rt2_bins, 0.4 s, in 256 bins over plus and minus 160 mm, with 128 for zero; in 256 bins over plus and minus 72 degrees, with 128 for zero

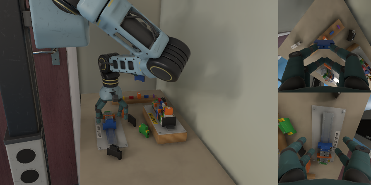R 202 -5 83, 0 0 -100, -100 4 0, 92, tips 19 -54 131, 19 54 131, -19 36 133, -19 -36 133. L 411 262 159, 1 0 -100, 62 -79 1, 26, tips 19 19 130, 19 -23 131, -19 -5 125, -19 5 125. Base. Camera -5 -832 542, 34 86 -39, 94 -35 3

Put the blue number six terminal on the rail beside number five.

0 139 86 142 129 129 188 45 128 128 128 128 128 128 128 134 127 128 123 127 77 63 128 129 128 152 229 128 128 128 128 128 128 128 128 128 128 128 128 128 128 128
